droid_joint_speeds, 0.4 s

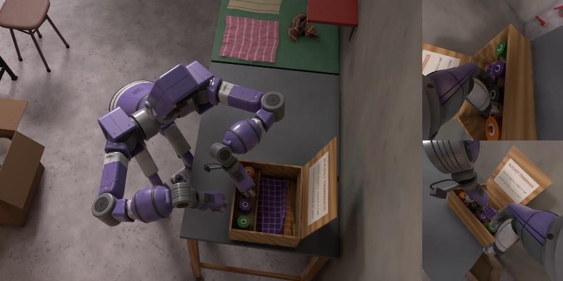R joints 133 44 -69 100 103 -77 -5, 524 -78 1001, 0 1 -100, 43 90 1, 49, tips 15 15 125, 24 79 125, 6 79 126, -10 40 66. L joints 136 34 -92 124 58 -102 71, 507 107 889, 4 39 -92, -99 11 0, 40, tips 15 -19 124, 23 -75 126, 6 -74 125, -10 -42 56. Torso joints 266. Base. Camera 1015 -444 2583, -39 29 -87, 61 79 -1

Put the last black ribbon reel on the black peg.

[0.00, 0.00, 0.00, 0.00, 0.00, 0.00, 0.00, 0.48, 0.000, 0.000, 0.000, 0.000, 0.000, 0.000, 0.000, 0.000, 0.000, 0.000, 0.000, 0.000, 0.00, 0.00, 0.00, 0.00, 0.00, 0.00, 0.00, 0.54, -0.003, 0.041, 0.007, 0.003, -0.028, 0.003, 0.000, -0.023, 0.003, 0.000, 0.002, 0.000, 0.000, 0.000, 0.000, 0.000]
